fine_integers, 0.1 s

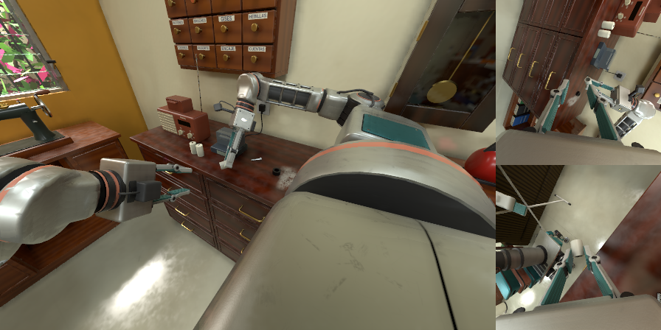R 460 -443 121, 2 54 -84, 70 -61 -37, 25. L 463 -256 168, 18 -79 -58, 21 -55 81, 44. Camera 145 -74 460, 43 -68 -59, -84 -54 0
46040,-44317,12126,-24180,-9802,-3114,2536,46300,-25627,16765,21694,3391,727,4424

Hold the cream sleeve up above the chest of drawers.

46742,-38901,12526,-22678,-9552,-5370,5,47006,-28616,15165,20265,3728,867,4423
